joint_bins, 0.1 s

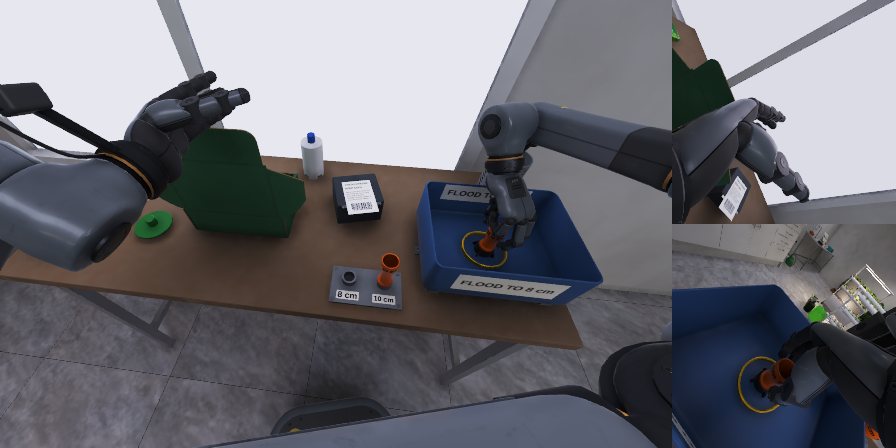R joints 57 82 -69 83 -81 112 7, 432 -403 106, 0 0 -100, -99 -11 0, 46, tips 17 15 123, 26 78 125, 6 78 125, -13 40 66. L joints 13 56 6 144 -143 51 -37, 493 90 406, 51 -85 14, -84 -47 26, 96, tips 17 13 122, 29 -106 123, 6 -107 125, -18 -107 121. Torso joints 584. Base. Camera 126 -9 572, 62 -8 -78, -13 -99 0

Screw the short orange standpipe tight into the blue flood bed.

135 132 122 144 110 124 98 124 128 128 128 128 128 128 128 128 128 128 128 128 128 128 128 128 128 128 128 255 128 128 128 128 128 128 128 128 128 128 128 128 128 128 128 128
